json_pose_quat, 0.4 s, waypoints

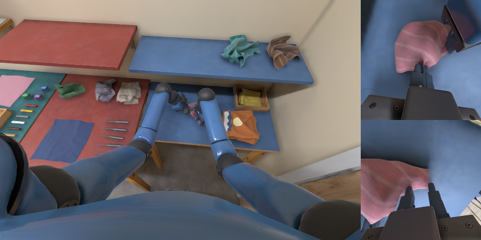R 554 -58 826, -1 1 -100, -85 -52 0, 30. L 622 21 843, 15 -54 -83, -99 -4 -16, 2. Base. Camera 98 8 1584, 51 6 -86, 11 -99 0
{"right": {"position": [0.554, -0.058, 0.826], "rotation": [0.002, -0.872, 0.489, 0.007], "gripper": 0.030}, "left": {"position": [0.622, 0.021, 0.843], "rotation": [0.142, 0.674, -0.679, 0.256], "gripper": 0.002}, "base": [0.000, 0.000, 0.000]}

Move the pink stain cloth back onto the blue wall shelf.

{"right": {"position": [0.553, -0.058, 0.815], "rotation": [0.002, -0.872, 0.490, 0.007]}, "left": {"gripper": 0.000}}
